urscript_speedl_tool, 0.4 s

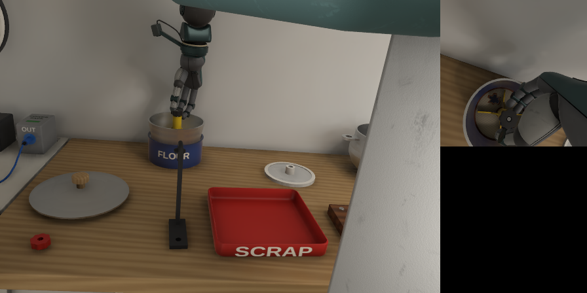R -82 255 863, -24 83 -50, 27 55 79, 38, tips 15 20 124, 24 73 125, 6 73 126. Camera 384, 3 37 93, 100 -9 0

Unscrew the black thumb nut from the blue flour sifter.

speedl(in_tool([-0.009, -0.002, 0.002, 0.00, 1.24, 1.78]), a=5)
rq_move(181)
set_thumb([0.000, 0.022, -0.003])
set_index([-0.003, -0.013, -0.003])
set_middle([0.000, -0.013, -0.005])
